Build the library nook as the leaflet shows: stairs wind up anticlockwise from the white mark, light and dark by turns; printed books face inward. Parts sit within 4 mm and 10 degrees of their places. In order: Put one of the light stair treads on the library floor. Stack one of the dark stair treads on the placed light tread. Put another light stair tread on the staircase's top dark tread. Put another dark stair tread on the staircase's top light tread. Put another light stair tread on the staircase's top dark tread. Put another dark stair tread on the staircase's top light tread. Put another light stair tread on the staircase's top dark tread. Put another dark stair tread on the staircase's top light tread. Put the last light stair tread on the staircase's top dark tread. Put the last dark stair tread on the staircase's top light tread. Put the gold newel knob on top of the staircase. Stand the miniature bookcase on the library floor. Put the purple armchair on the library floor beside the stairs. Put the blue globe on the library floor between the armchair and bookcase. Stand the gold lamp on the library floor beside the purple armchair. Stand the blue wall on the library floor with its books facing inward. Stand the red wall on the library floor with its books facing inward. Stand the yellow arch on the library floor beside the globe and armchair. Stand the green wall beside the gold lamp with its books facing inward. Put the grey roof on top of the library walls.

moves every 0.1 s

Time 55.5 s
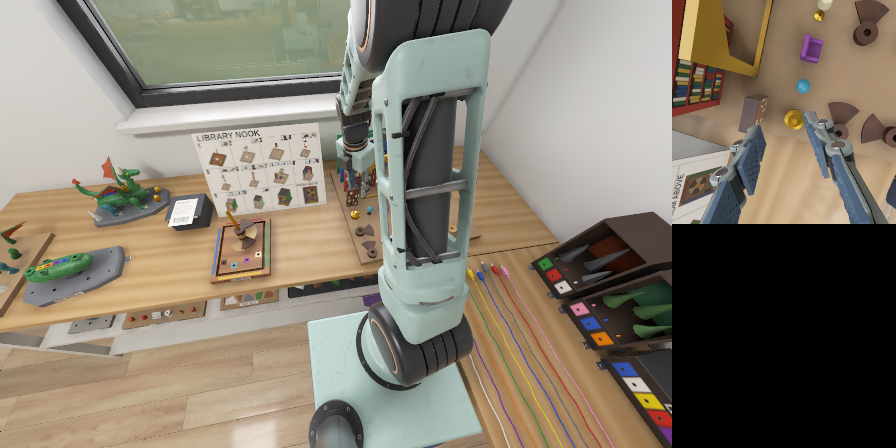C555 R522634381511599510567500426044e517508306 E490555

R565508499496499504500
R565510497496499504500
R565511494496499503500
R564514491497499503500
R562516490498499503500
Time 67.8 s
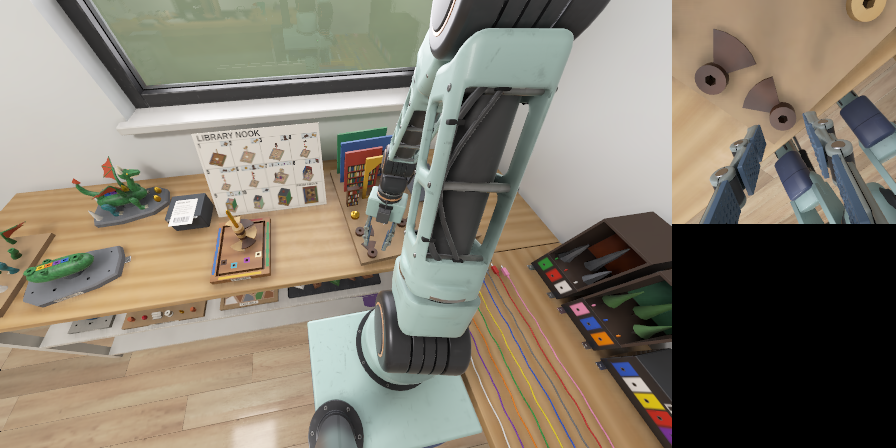C555 R531652340494599484594500467044e531508307 E490555

R499501500
R498508499
R498515498
R499518497
R499518497
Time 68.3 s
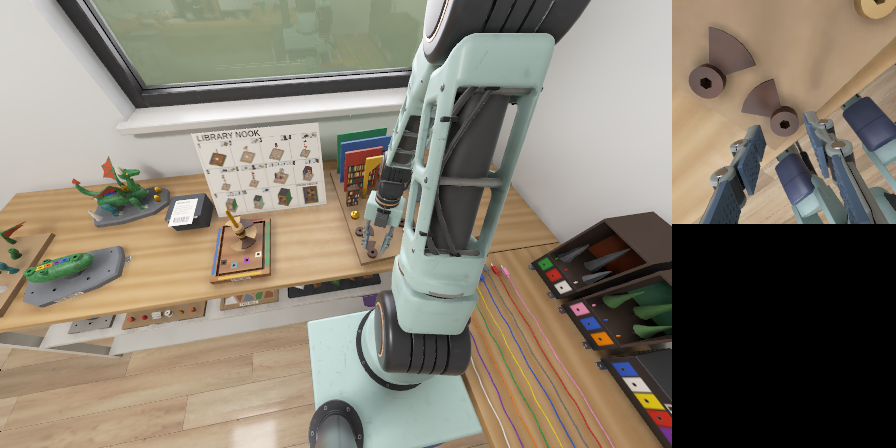C555 R531658339494598484594500467044e531510311 E490555

R499515497
R499512498
R500506499
hold
hold
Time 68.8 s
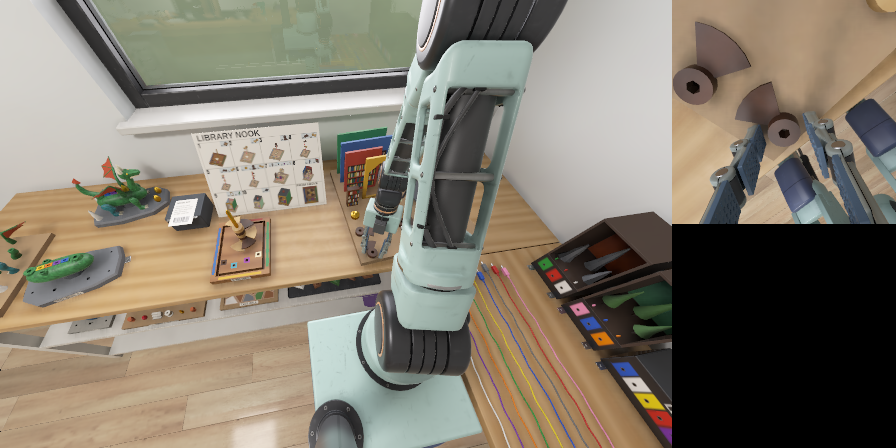C555 R530663339494598484594500467044e531513315 E490555

R499500500500500500476
hold
R500500500
hold
hold
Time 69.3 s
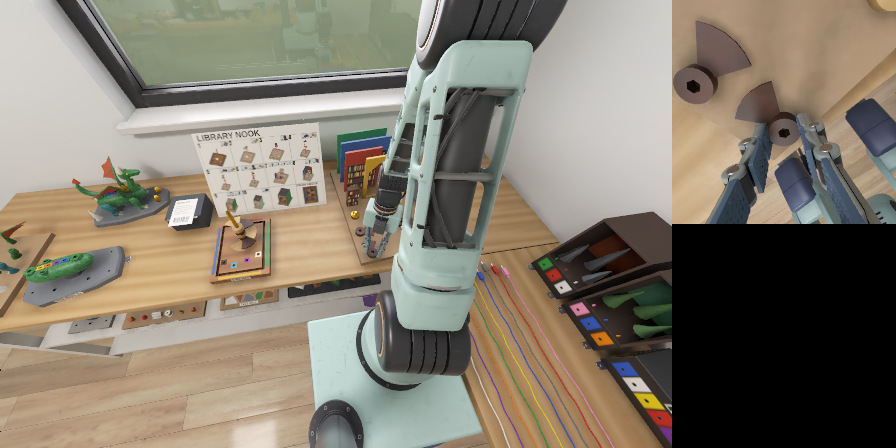C555 R530663339494598484594500467029e531513315 E490555

hold
hold
hold
R497489501500499500500
R493477503500497500500
R479468505500492500500
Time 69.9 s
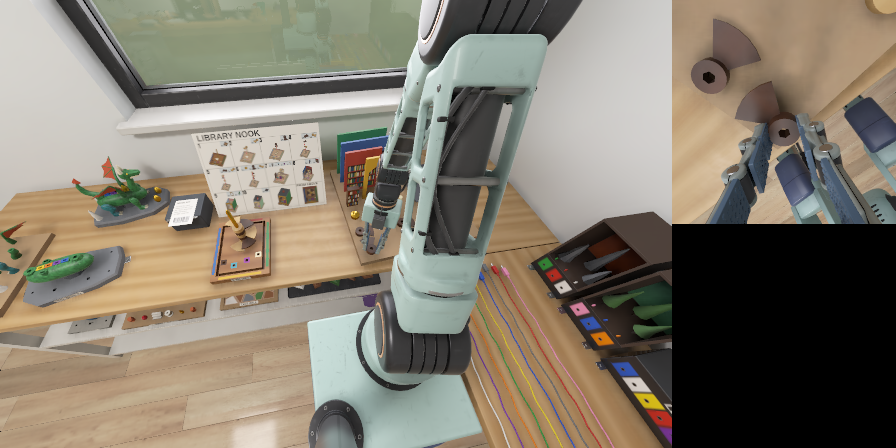C555 R528656339495599484595500470029e530510311 E490555

R465465507499487500500
R455465508499483500500
R452469507500481500500
R451473506500480500500
R451475506499480500500
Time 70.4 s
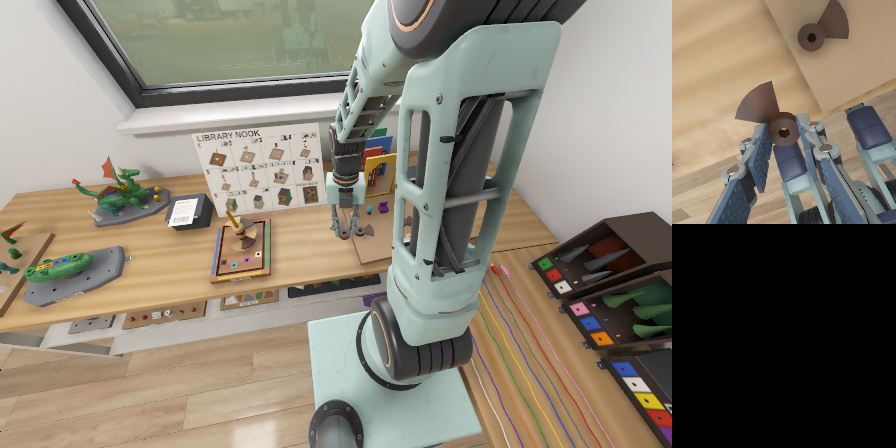C555 R504639343502599483600499503029e521505299 E490555

R451477507499479501500
R451478506499478501500
R451480506500477501500
R452481506500477501500
R452482506500478500500
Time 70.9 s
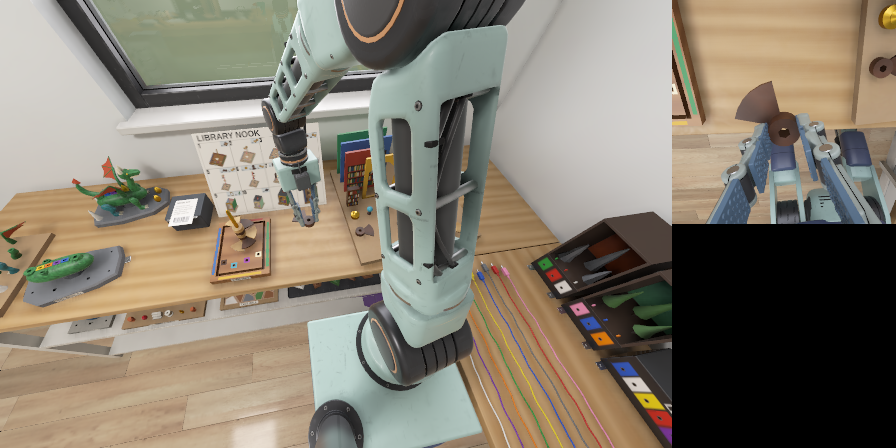C555 R477627347508598484590499544029e514506300 E490555

R451483506500478500500
R450484505500477500500
R449485505500478501500
R448486506500479501500
R447487507500479500500
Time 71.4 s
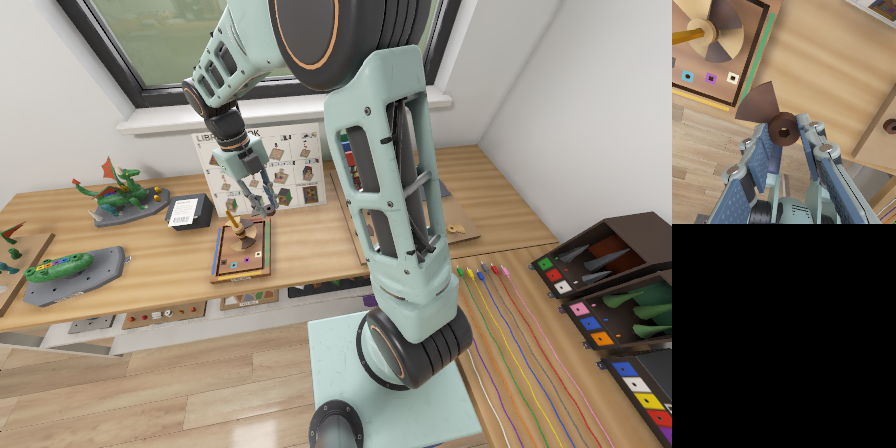C555 R449618350514598489564499577029e502512306 E490555

R446489506500480500500
R444492506500481501500
R446497506500483501500
R450504505501486501500
R466511503501491501500
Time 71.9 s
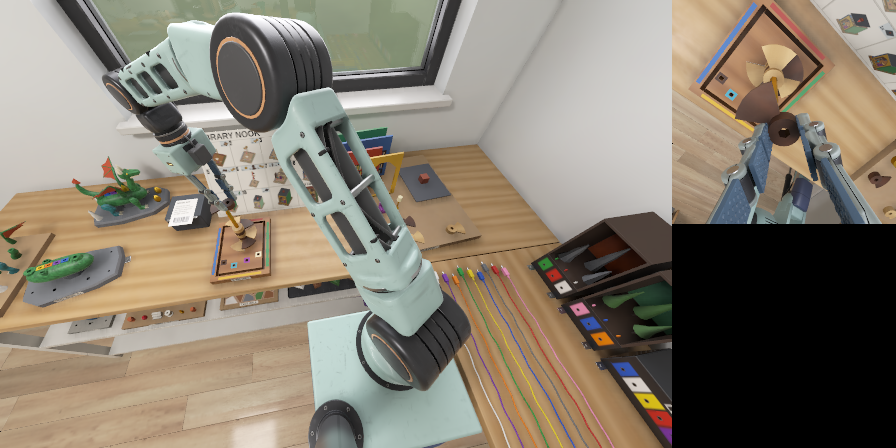C555 R421617352517598493537500593029e485526314 E490555

R482515502500495501500
R494510502500498501500
hold
hold
hold
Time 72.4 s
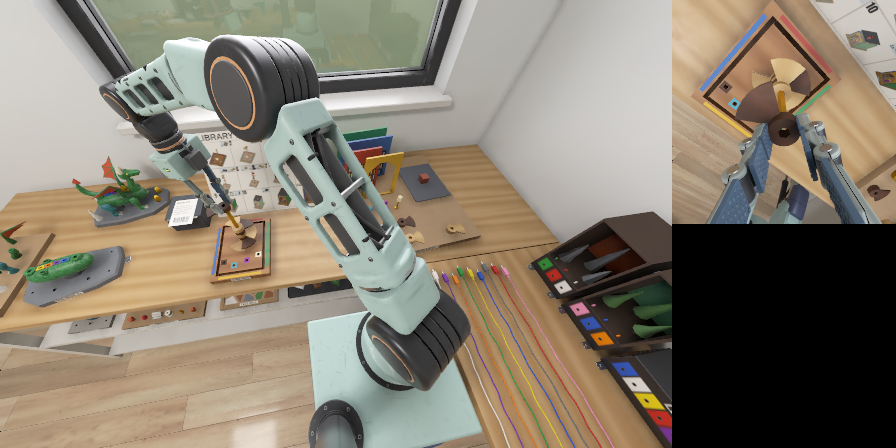C555 R418620353517598494535500594029e481530315 E490555

hold
R500501500
R500503500
R500507500
R500513500
R500524500
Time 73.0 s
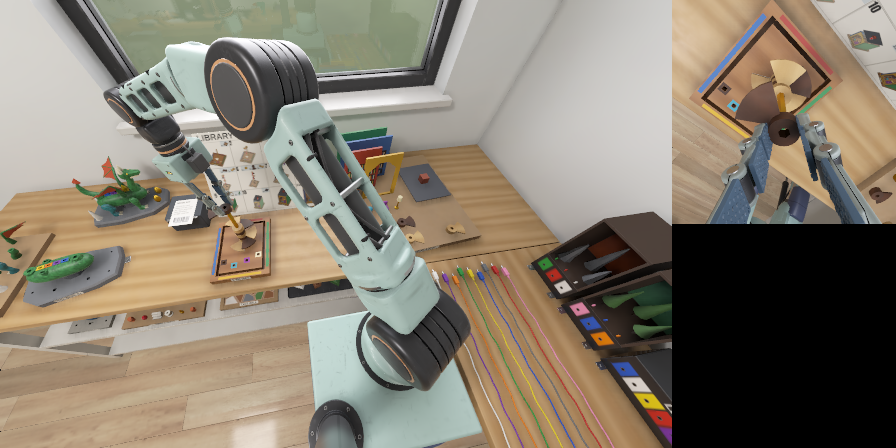C555 R418623353517598494535500594029e480531316 E490555

R500534500
R500539500e496513509
R500536500e496513509
R500528500e496511507
R500518500
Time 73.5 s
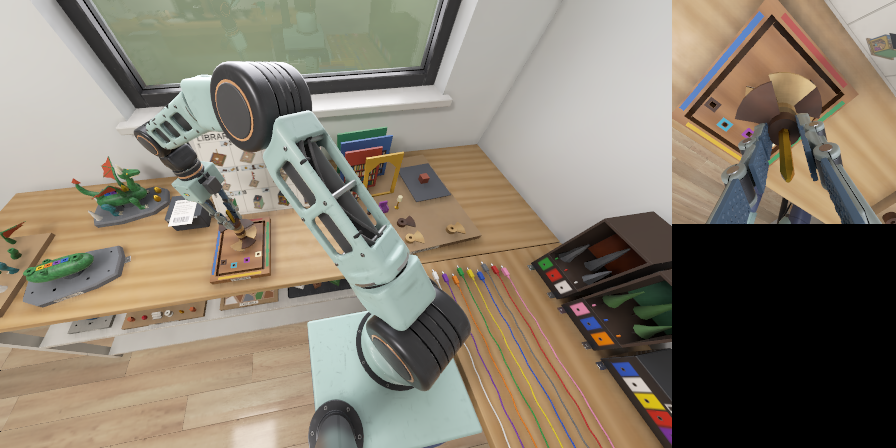C555 R419641353517598494535500594029e478537320 E490555

R500509500
hold
hold
R500501500500500500515
hold
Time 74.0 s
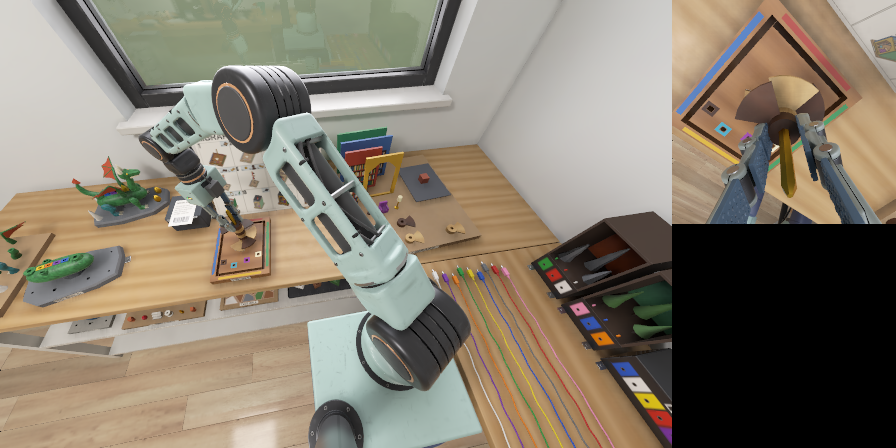C555 R418643353517598494535500594031e477538320 E490555

hold
hold
hold
hold
R501488499
R505476499
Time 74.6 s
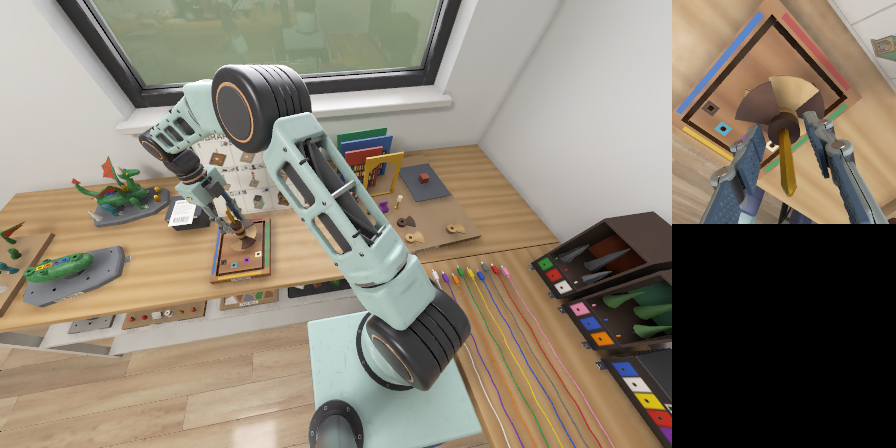C555 R419642352517598494535500594044e478537320 E490555

R524474499
R546481498500499500500
R560487499500499501500
R565491500
R567494501500500501500
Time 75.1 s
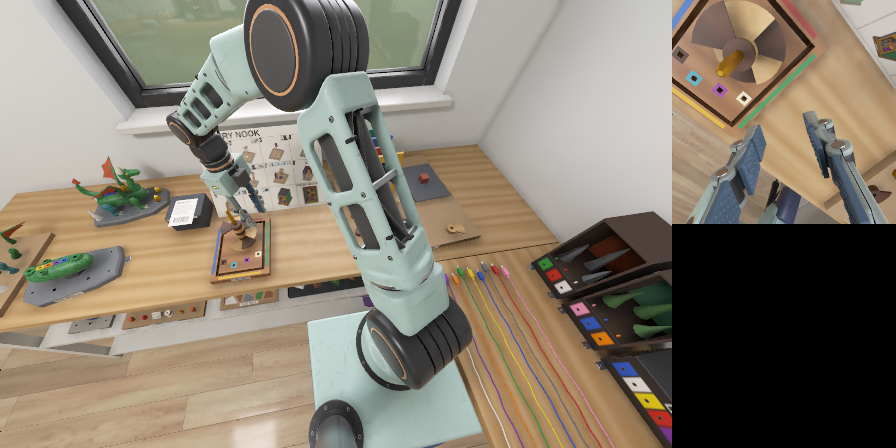C555 R442632352515599495534499594044e496519314 E490555

R567496502500500501500
R567498502500499501500
R567499503500499501500
R566499503500499501500
R566500504500499501500
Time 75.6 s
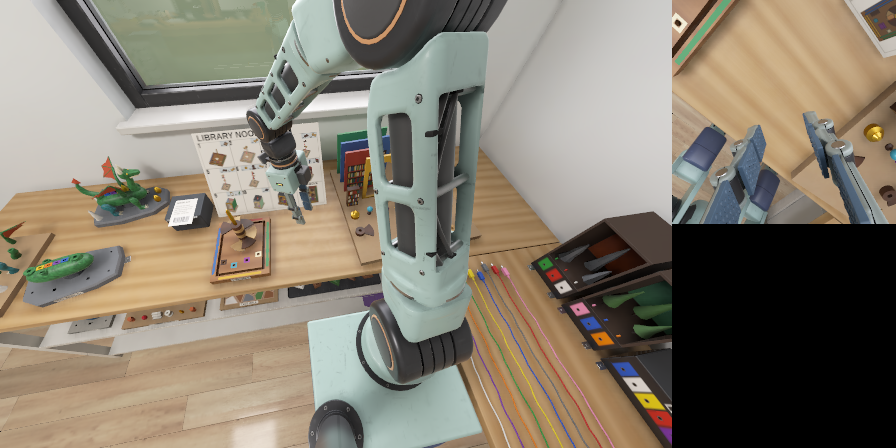C555 R479631353512599496532500595044e516507304 E490555

R566502504501500502500
R567502504501500502500
R566502503500499501500
R565503504500499501500
R566504505501499501500
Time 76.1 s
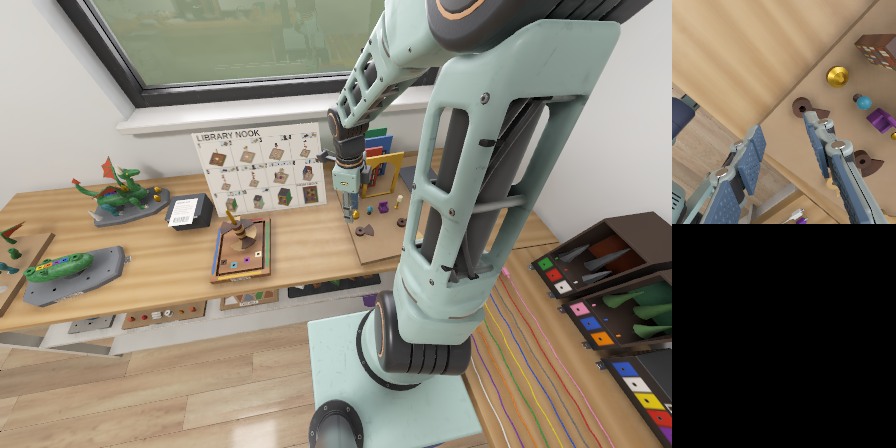C555 R515632356508600497531500595044e528503296 E490555

R566505504501499501500
R565505504500499501500
R565506504500499501500
R567507505501499501500
R567508505501499501500
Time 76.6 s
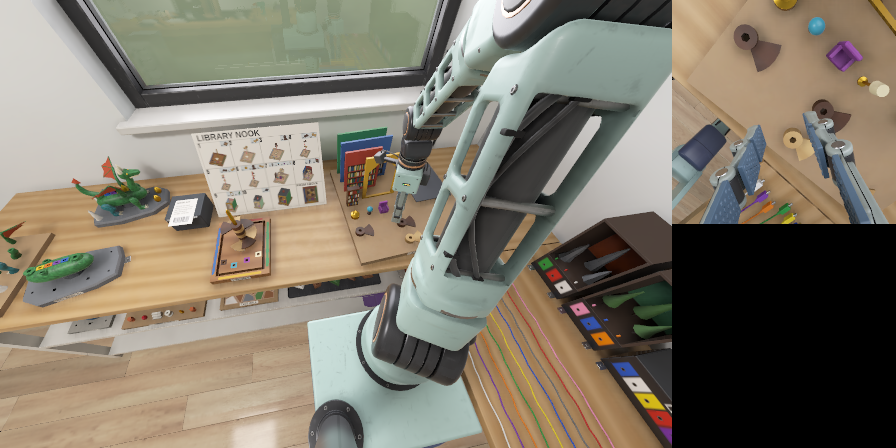C555 R551636358504600498530500595044e540504297 E490555

R565509505501499501500
R565511505501499501500
R565513505
R563515504501500501500
R559519504
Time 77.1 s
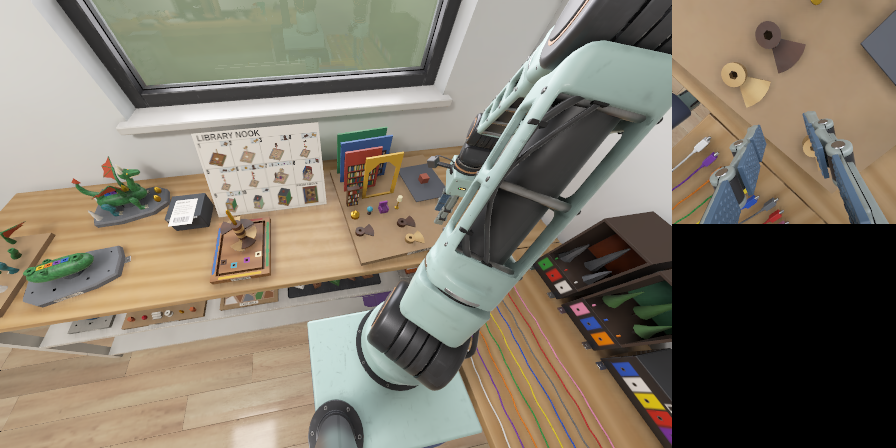C555 R587642360501600500529500596044e557512304 E490555

R551522504
R534521503500499500500
R518518502
R506510501
hold
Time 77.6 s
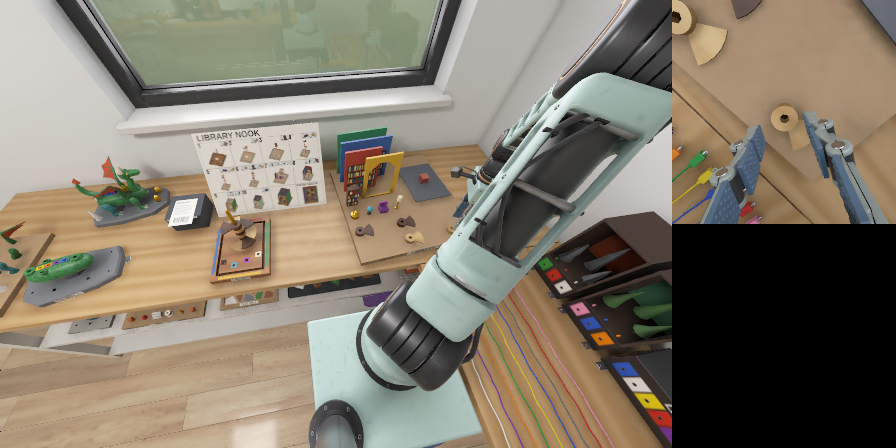C555 R603652361499600499528501596044e569520309 E490555

R499500501
hold
hold
hold
R501507499
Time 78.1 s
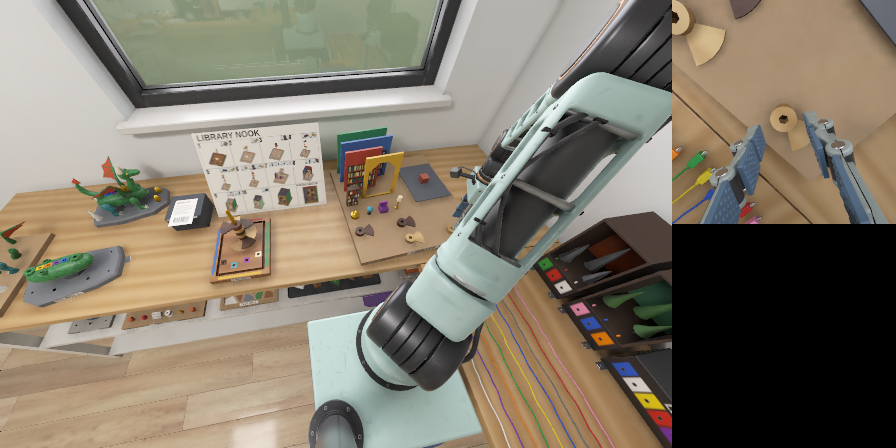C555 R603652362500600500528500596044e569520309 E490555

R501515499500499500500
R501519499
R500518499
R500516500
R500512500
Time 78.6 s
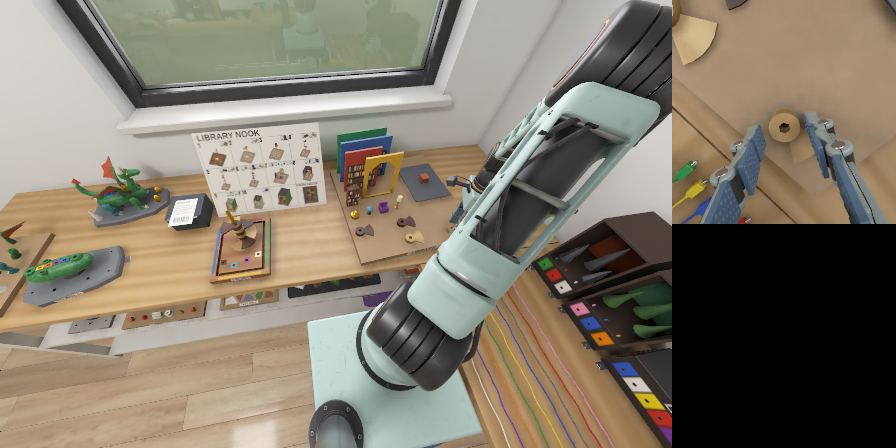C555 R603661361500600500527500596044e572525313 E490555

R500506500
hold
hold
R500500500500500500476
hold
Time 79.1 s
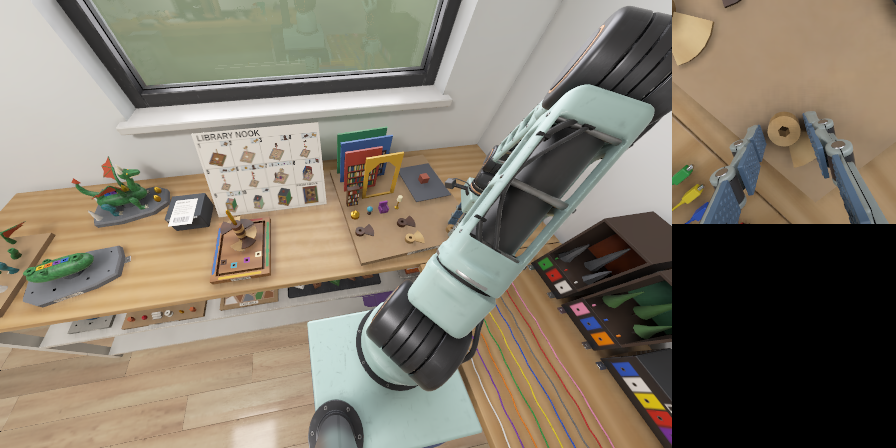C555 R603662361500600500527500596043e572526313 E490555

hold
hold
hold
hold
hold
hold
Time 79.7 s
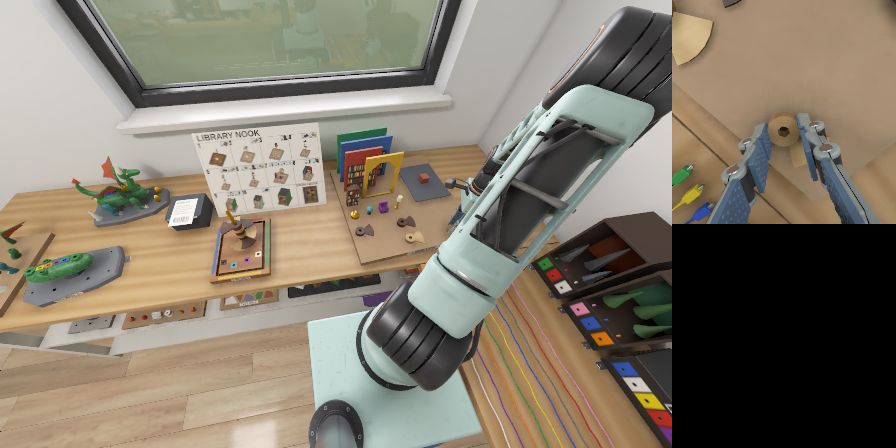C555 R603662361500600500527500596029e572526313 E490555

R496489500500501500500
R489479500500503500500
R472473499500508500500
R456473498500511500500
R447475497500514500500
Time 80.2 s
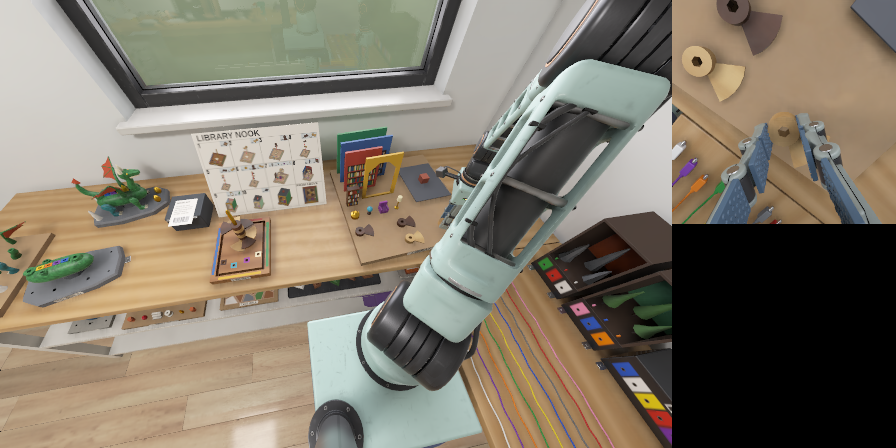C555 R589650361501600500539499592029e563517309 E490555

R444479497500516500500
R444482498499517501500
R445484497499517501500
R445485497499519501500
R445486497500520501500
